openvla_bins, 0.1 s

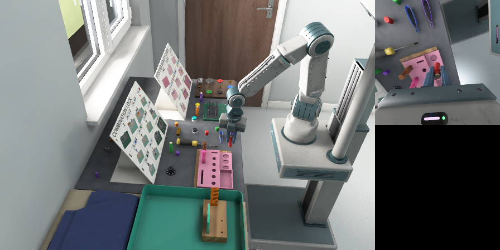R 193 66 1355, 0 79 61, 94 21 -26, 15. Base. Camera 1005, 0 -79 -61

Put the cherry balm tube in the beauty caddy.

122 136 118 129 117 119 0 128 128 128
